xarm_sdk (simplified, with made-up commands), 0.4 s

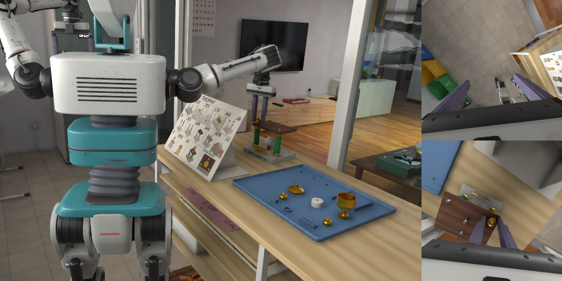R 440 -588 156, 0 0 -100, 67 74 0, 34. L 476 223 382, 0 0 -100, 0 -100 0, 128. Base. Camera -1092 -178 567, 94 -12 -32, -11 -99 5
right.set_servo_cartesian([440.1, -587.6, 156.1, 179.8, 0.0, 138.0])
right.set_gripper_position(225)
left.set_servo_cartesian([475.9, 223.3, 382.4, 180.0, 0.0, 0.1])
left.set_gripper_position(850)
base.move(0.0, 0.0, 0.0)

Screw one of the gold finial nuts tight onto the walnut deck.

right.set_servo_cartesian([440.3, -587.6, 156.3, 179.8, 0.0, 138.0])
right.set_gripper_position(112)
left.set_servo_cartesian([475.9, 223.4, 382.4, 180.0, 0.0, 0.1])
